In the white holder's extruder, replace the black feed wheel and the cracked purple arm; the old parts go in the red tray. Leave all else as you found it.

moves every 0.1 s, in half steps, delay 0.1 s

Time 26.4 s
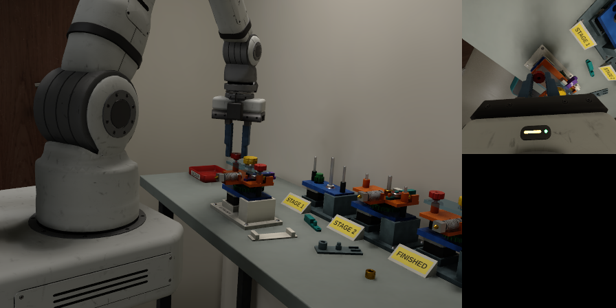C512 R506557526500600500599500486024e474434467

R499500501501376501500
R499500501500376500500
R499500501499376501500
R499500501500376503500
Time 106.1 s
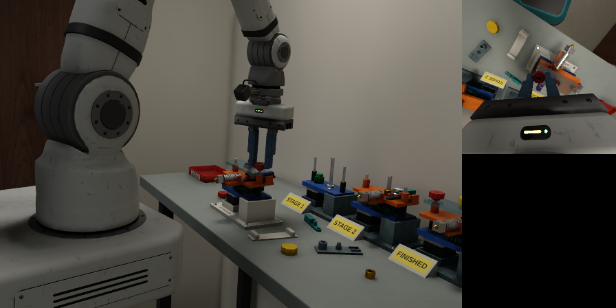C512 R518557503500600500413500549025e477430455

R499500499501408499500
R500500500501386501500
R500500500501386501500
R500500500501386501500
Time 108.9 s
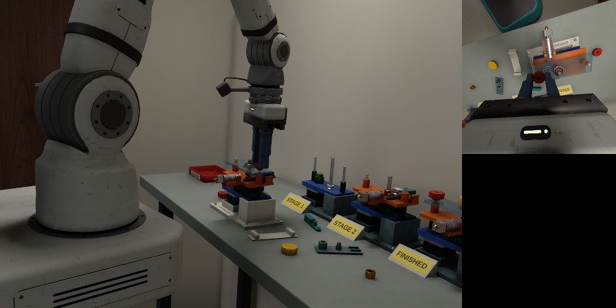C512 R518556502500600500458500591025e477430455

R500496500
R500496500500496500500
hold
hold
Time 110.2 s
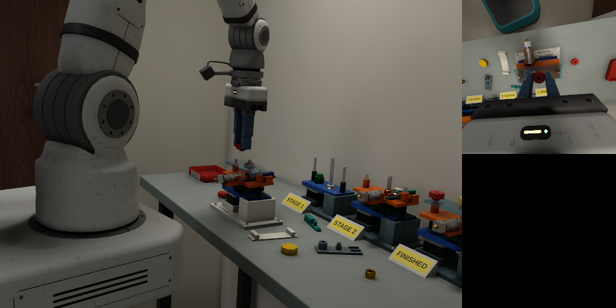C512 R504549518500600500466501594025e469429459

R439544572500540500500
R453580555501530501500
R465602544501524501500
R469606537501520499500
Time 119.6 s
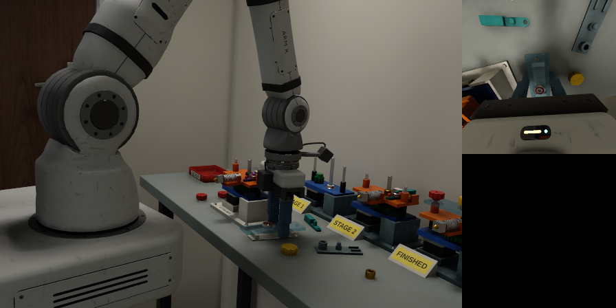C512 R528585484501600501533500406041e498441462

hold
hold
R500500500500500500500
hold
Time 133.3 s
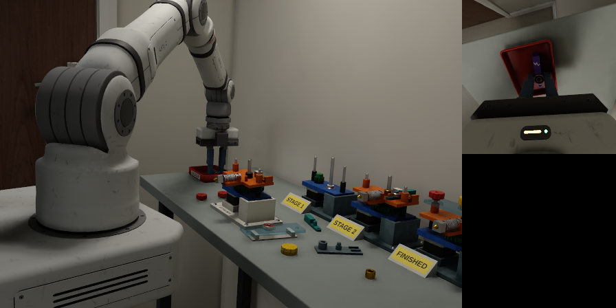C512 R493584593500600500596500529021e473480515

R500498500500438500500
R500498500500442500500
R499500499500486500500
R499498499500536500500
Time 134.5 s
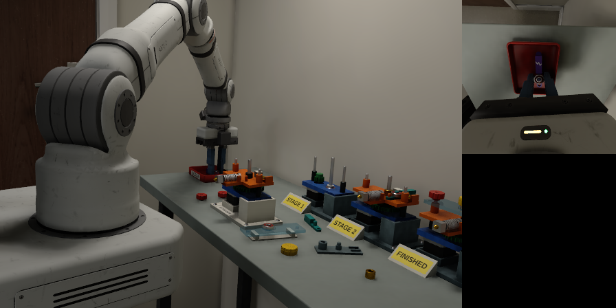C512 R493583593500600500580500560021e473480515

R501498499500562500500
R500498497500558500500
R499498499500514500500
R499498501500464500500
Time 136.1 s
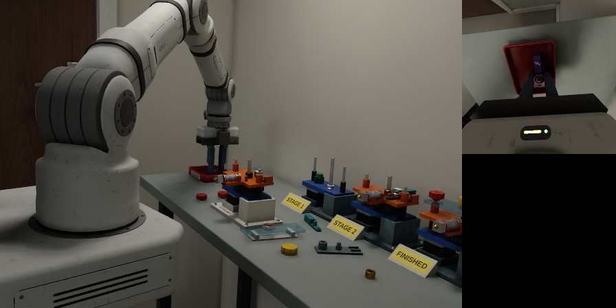C512 R493583593500600500591500540021e474480514

R499500499501464501500
R500498500501438501500
R500498500500442500500
R500498500500486500500
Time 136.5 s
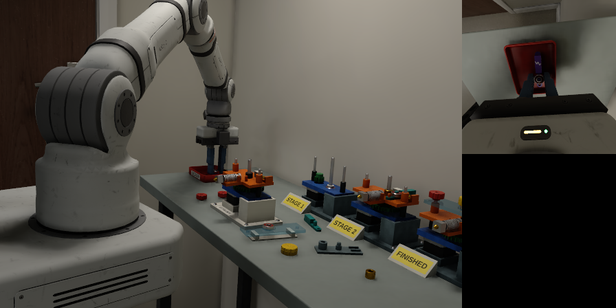C512 R493583593499600500585501552021e474480514

R500498500501536499500
R500498500500562497500
R500498500499558499500
R500498500500514500500
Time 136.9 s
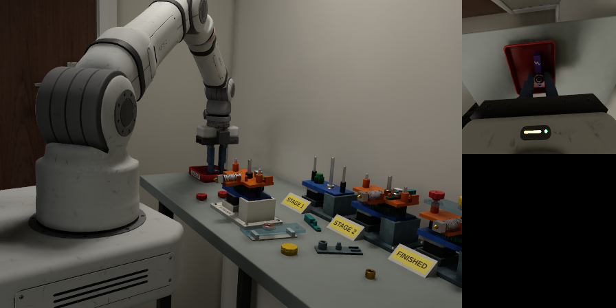C512 R493583593500600500591500541021e473480514

R501498499501464501500
R499498499501438501500
R500500500500442500500
R500500500500486500500
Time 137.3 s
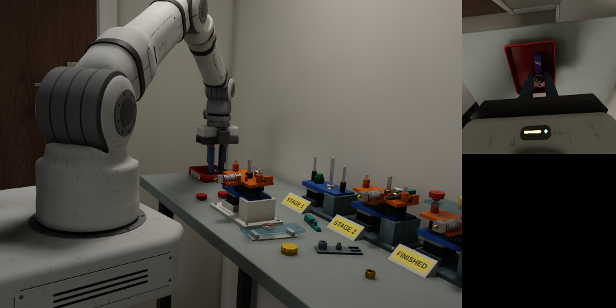C512 R493582593500600500585500552021e473479514

R500498500500536500500
R500498500500562500500
R500498500499558499500
R500500500500514500500
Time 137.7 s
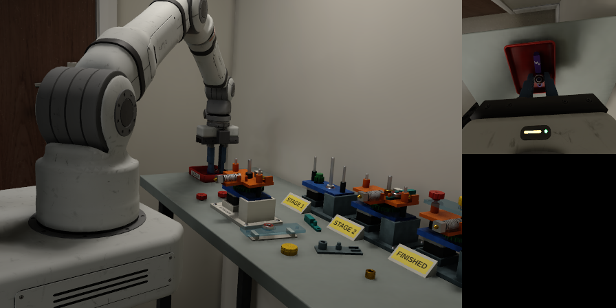C512 R493582593500600500591500541021e473479514

R499498499500464500500
R499498499500438500500
R500498500500442500500
R500500500500486500500
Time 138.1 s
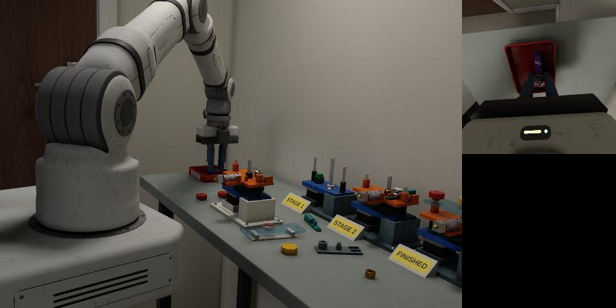C512 R493582593500600500585500552021e473479514

R500498500500536500500
R500498500500562500500
R500498500500558500500
R500500500500514500500
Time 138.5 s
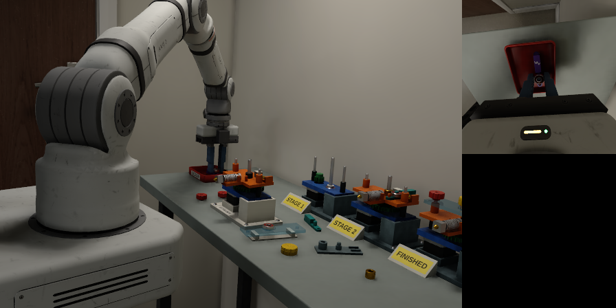C512 R493582593500600500591500541021e473479514

R500498500500468500500
R500492500500464500500
R500486500
R500482500
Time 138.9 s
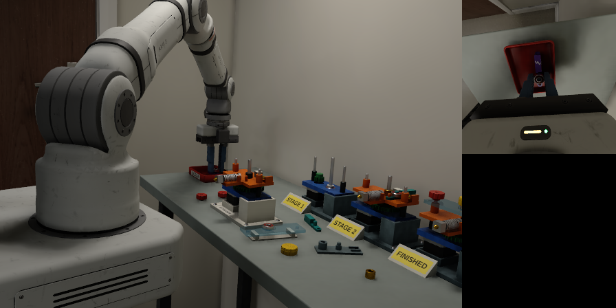C512 R493582593500600500589500545021e473479514

R499480499
R499486499
hold
hold
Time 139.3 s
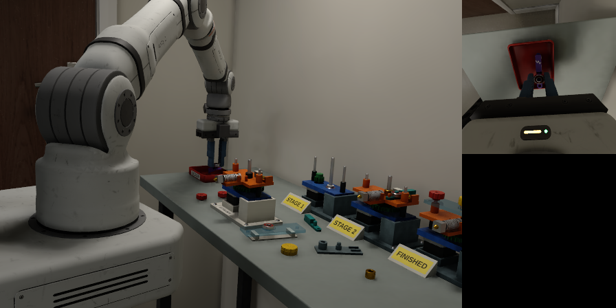C512 R493578593500600500589500546021e473477513

hold
R506480489
R516466474500502500500
R534470443500504500500
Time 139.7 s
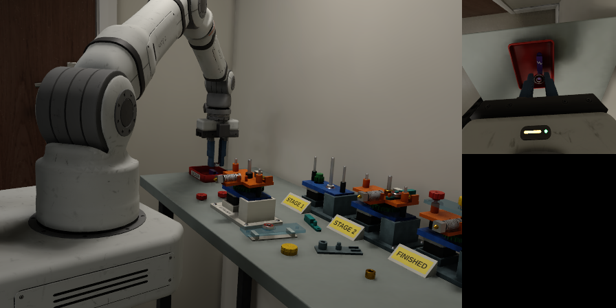C512 R493577593500600500589500546021e473476512

R549490415500506500500
R558502401499508501500
R559504397499508501500
R561506396499508499500
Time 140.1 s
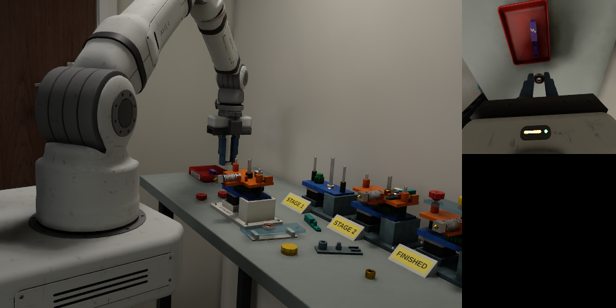C512 R502574577500600500590500543021e478464503

R562504394499508499500
R561504396500508500500
R559506397500508500500
R561506396499508499500
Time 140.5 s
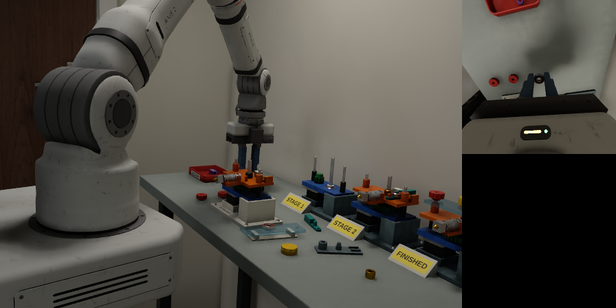C512 R516575555500600500593500537021e485455493

R561506396499508499500
R561506396500508500500
R559506397500508500500
R559506397499510501500
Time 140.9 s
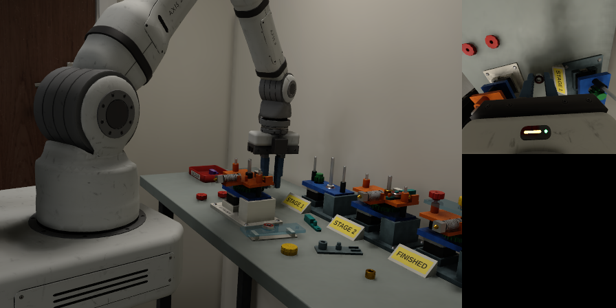C512 R529576533500600500595500532021e492450482

R559506397497508500500
R558506398499508499500
R555508404499508499500
R543514426500506500500
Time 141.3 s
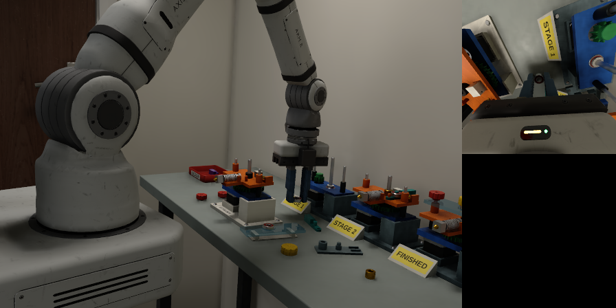C512 R541578512500600500597500526021e499447472

R530520450500504500500
R515516475
hold
hold
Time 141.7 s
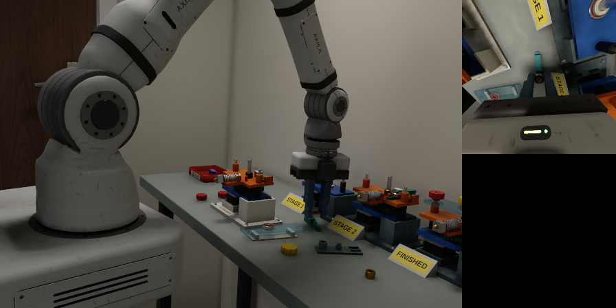C512 R548581500500600500597500523021e505448467

hold
R500502500
R500506500
R500510500
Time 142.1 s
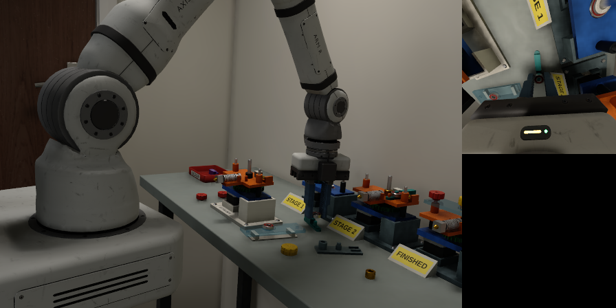C512 R548581500500600500597500523021e505448467

R500512500
R500510500
R500510500
R500510500
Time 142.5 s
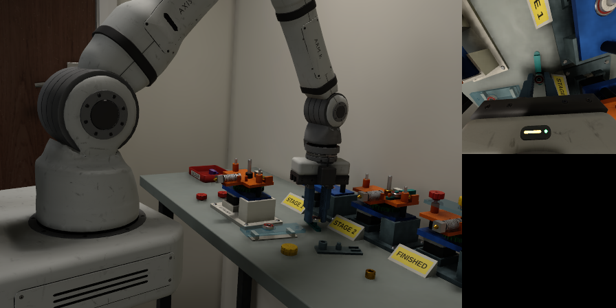C512 R549584500500600500597500523021e506449468

R500512500
R500516500
R500520500
R500500500
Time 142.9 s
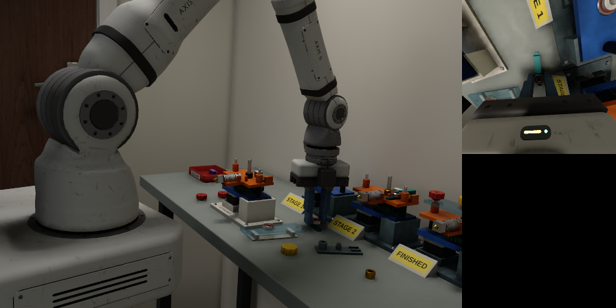C512 R549585500500600500597500523021e507450468

hold
hold
hold
hold
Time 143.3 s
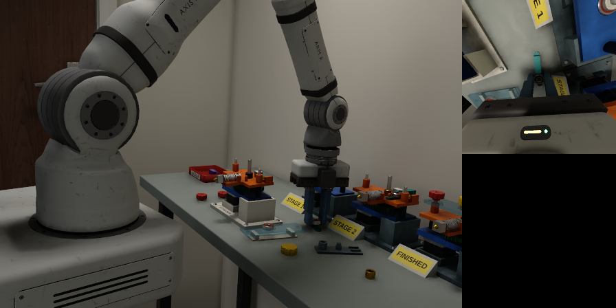C512 R549585500500600500597500523021e507450468

hold
R500500500500500500510
R500500500500500500507
hold
hold
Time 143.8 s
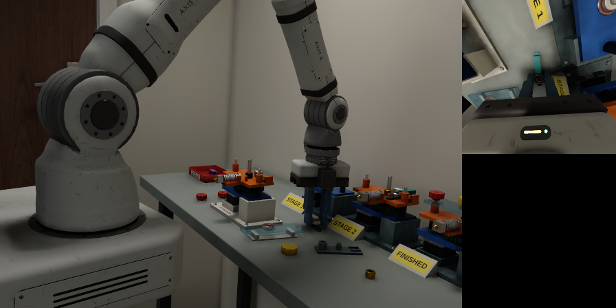C512 R549585500500600500597500523027e507450468

R500496500
R499486499
R500482497
R500484497
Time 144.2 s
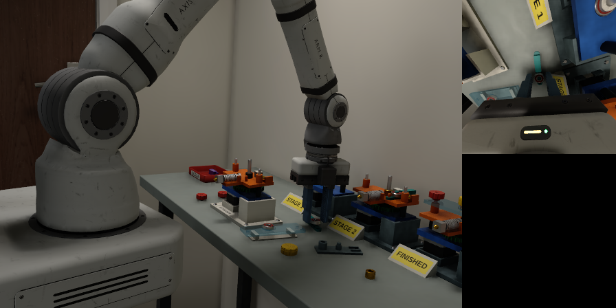C512 R549583500500600500597500523028e506449467

R500490500
hold
hold
R500500500500500500483
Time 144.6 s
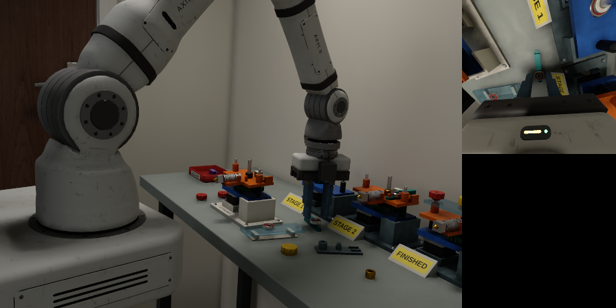C512 R549581500500600500597500523028e505448467

hold
hold
hold
hold
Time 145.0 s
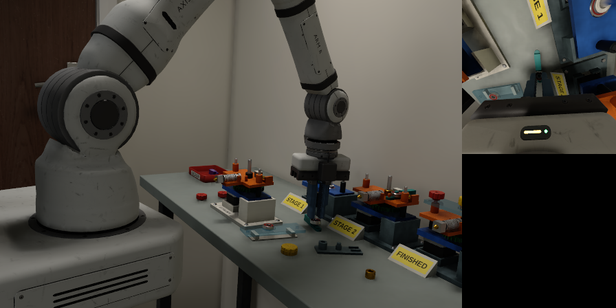C512 R549581500500600500597500523011e505448467

hold
R500502500
R500506500
R500510500
R500512500
R500512500
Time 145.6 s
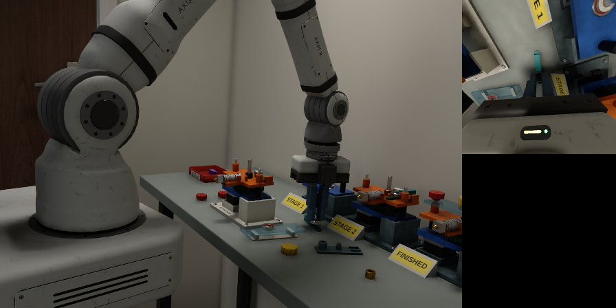C512 R549583500500600500597500523011e506449467

R500518497
R500522497
R499526499
R499530499
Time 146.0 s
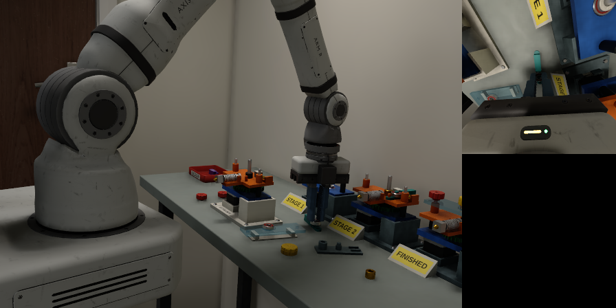C512 R549583500500600500597500523011e506449467

R500532500
R499532499
R500536497
R503502503500500500500
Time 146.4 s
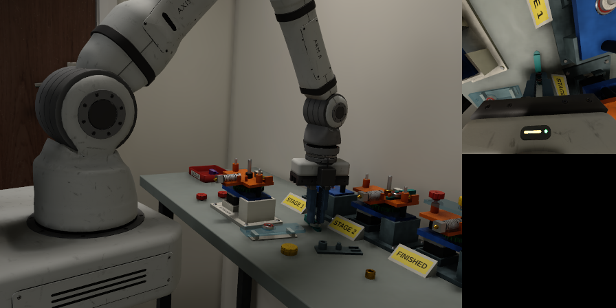C512 R549584500501600500597499523011e507450468

R501502501499500501500
hold
hold
hold
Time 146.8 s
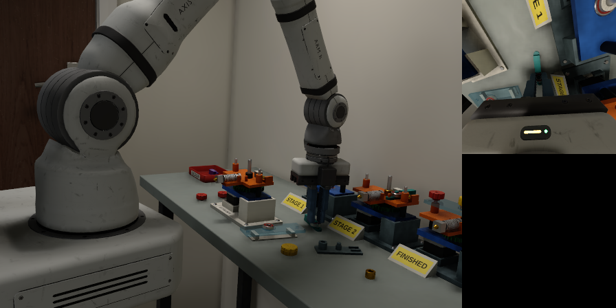C512 R549584500500600500597500523011e506450468

hold
R499496499
R496484498500502500500
R484454504500516500500
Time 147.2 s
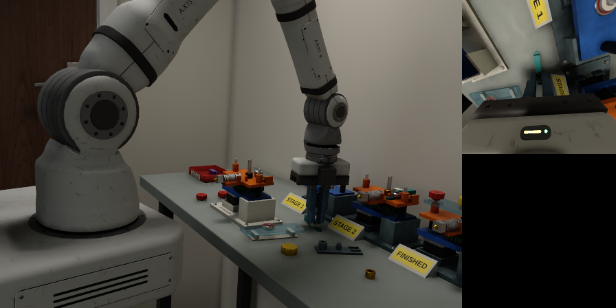C512 R549584500500600500597500522011e506449468

R469426510501532499515
R453408517500550497500
R443404521500560497500
R439404522501566499500
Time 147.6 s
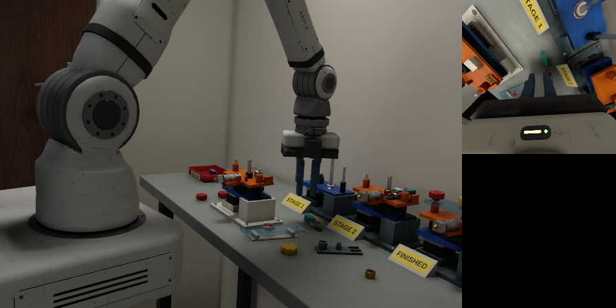C512 R541568502502600500600498495021e496441463

R436404522503570500500
R431406524503574500500
R427410525501578499500
R424416528501582499500
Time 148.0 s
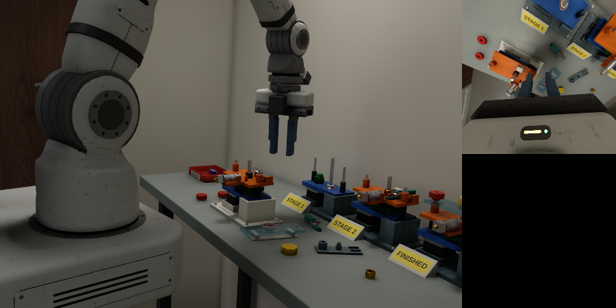C512 R527548507503600501585498447026e479430455

R427430525503580500500
R446486518503560500500
R469546510501534501500
R490582507501514501500
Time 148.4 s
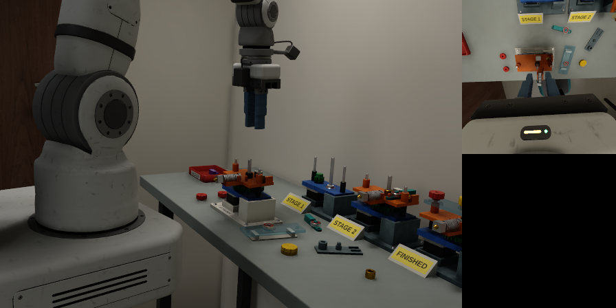C512 R514539511505600502549499413026e468426449

R497586503
R499574499
R500558500500500500500
R501532499
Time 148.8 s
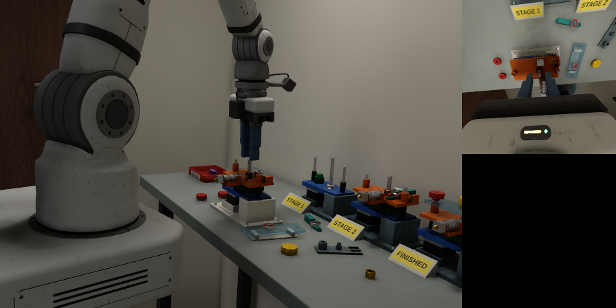C512 R513556512504600502546500411026e473430458

hold
R499500499
hold
R500502500
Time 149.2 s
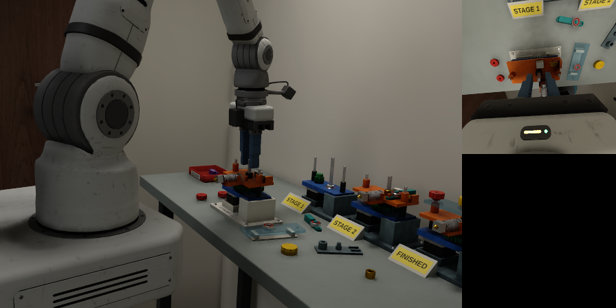C512 R513559512504600502546500411026e475431460

R500516500
R500530500
R500528503
R501516501
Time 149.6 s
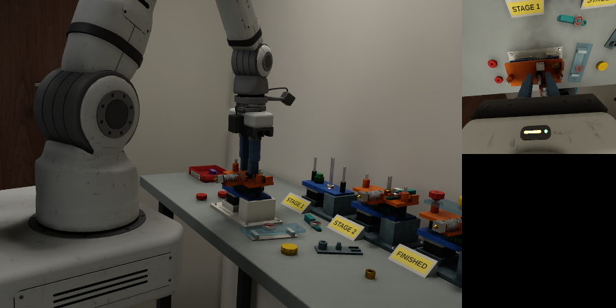C512 R513563512504600502546500411026e476432462

hold
hold
R500500500500500500474
hold
hold
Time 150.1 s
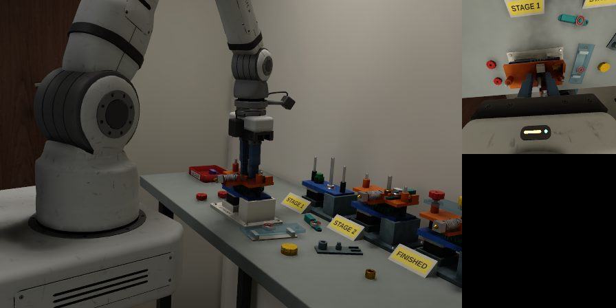C512 R513564512504600502546500411026e478433464

hold
hold
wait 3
R500496500
R500494500500500503500
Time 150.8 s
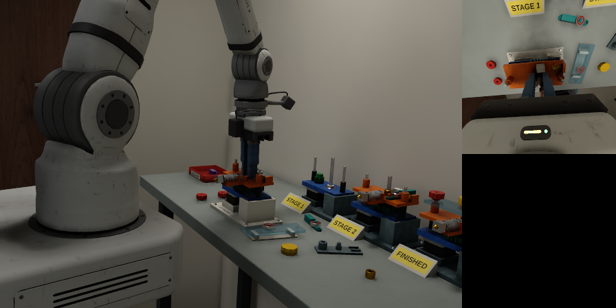C512 R513564512504600502546500411015e478433464

R500492500
R500490500498502504500
hold
hold
